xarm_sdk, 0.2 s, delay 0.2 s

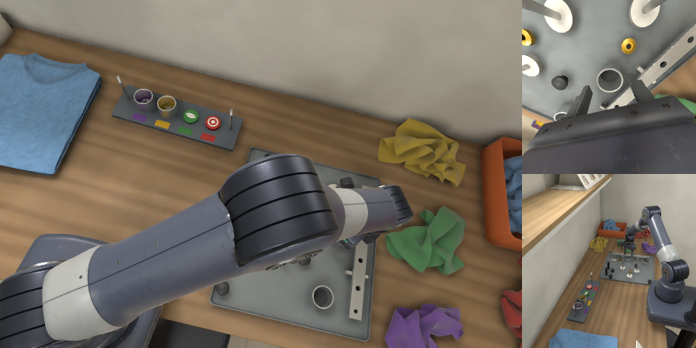R 372 -458 70, 0 1 -100, 86 -52 0, 68. Base. Camera 140 -228 812, 39 1 -92, 28 -95 11
arm.set_servo_cartesian([372.2, -457.5, 70.1, -180.0, -0.4, 58.8])
arm.set_gripper_position(528)
base.move(0.0, 0.0, 0.0)

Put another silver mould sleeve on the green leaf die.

arm.set_servo_cartesian([372.4, -458.2, 35.3, -180.0, -0.3, 58.8])
base.move(0.1, 0.1, 0.0)
